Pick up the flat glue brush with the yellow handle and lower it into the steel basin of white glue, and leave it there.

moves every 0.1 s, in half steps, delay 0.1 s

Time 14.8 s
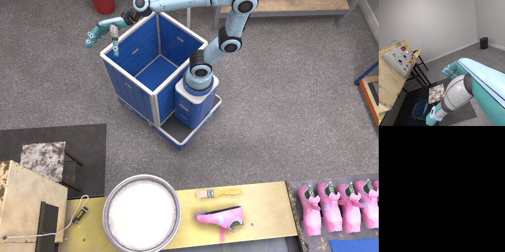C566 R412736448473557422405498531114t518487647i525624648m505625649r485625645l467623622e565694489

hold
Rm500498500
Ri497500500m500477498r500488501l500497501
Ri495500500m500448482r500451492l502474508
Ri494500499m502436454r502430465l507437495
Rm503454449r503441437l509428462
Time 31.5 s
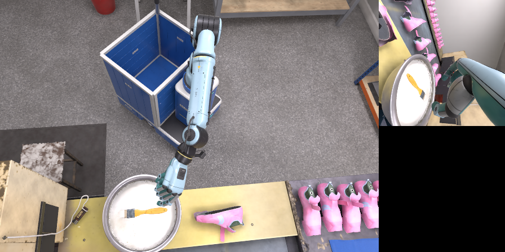C566 R484755295433571478513482403045t516513645i517599646m507552588r488548578l474547571e525697444

hold
hold
hold
hold
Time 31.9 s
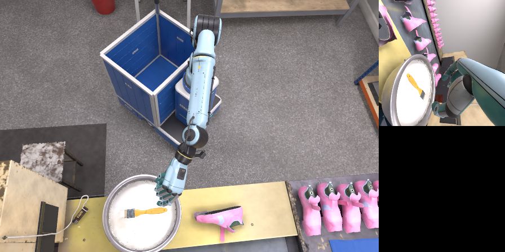C566 R485755295433571478513482403045t516513645i517599646m507552588r488548578l474547571e525697444

hold
hold
hold
hold
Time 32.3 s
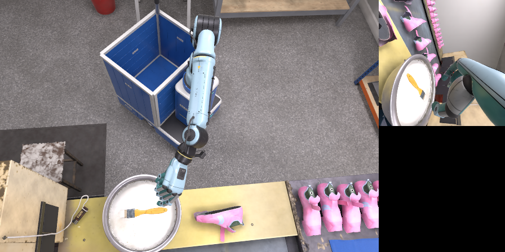C566 R485755295433571478513482403045t516513645i517599646m507552588r488548578l474547571e525697444

hold
hold
hold
hold
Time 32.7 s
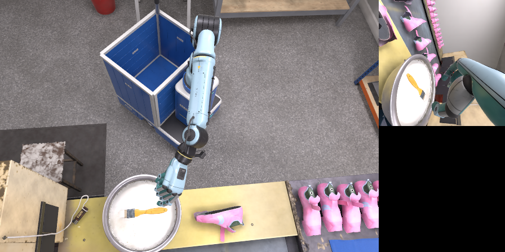C566 R484755295433571478513482403045t516513645i517599646m507552588r488548578l474547571e525697444

hold
hold
hold
hold
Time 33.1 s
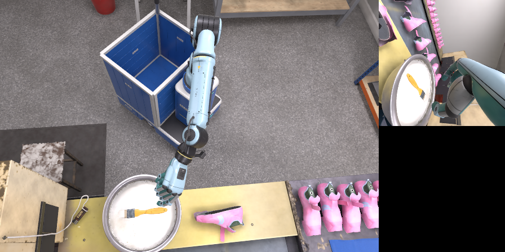C566 R484755295433571478513482403045t516513645i517599646m507552588r488548578l474547571e525697444

done
